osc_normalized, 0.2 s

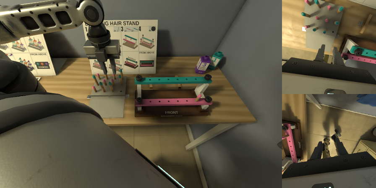R 326 -203 232, 0 0 -100, -47 -88 0, 42. L 300 361 188, 0 0 -100, 61 -79 0, 27. Base. Head 37 53. Camera 99 45 487, 49 37 -79, 60 -80 0

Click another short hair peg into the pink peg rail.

[0.000, 0.000, 0.000, 0.000, 0.000, 0.000, 0.24, -0.125, 0.262, -0.031, 0.000, 0.000, 0.000, 0.51, 0.000, 0.000, 0.000, 0.000, 0.000]
